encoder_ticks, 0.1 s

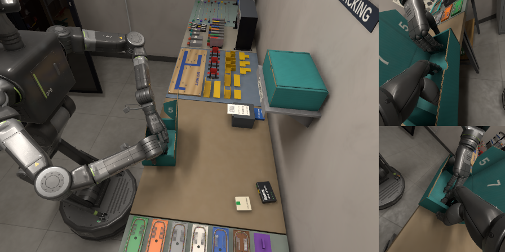R joints 59 33 -68 78 91 -70 -59, 482 -112 893, 1 -7 -100, -7 100 -7, 10, tips 15 34 124, 19 58 124, 4 59 124, -12 61 120, -27 62 108. L joints 76 32 -107 98 53 -34 32, 450 25 866, 1 -1 -100, -60 80 -2, 92, tips 16 4 125, 21 -103 125, 4 -103 125, -13 -103 122, -28 -102 103. Torso joints 370. Base. Camera 685 -681 1733, -7 69 -72, 99 12 2
2722,2418,1280,2936,3089,1253,1382,10,15,34,124,19,58,124,4,59,124,-12,61,120,-27,62,108,2916,2408,834,3167,2652,1663,2415,92,16,4,125,21,-103,125,4,-103,125,-13,-103,122,-28,-102,103,370,0,0,2048

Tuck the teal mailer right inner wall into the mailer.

2746,2448,1300,2962,3147,1235,1380,31,15,23,124,20,71,125,4,70,124,-12,71,121,-28,71,109,2907,2405,828,3157,2652,1665,2414,92,18,5,125,21,-103,126,4,-102,126,-13,-103,122,-28,-102,103,371,0,0,2048
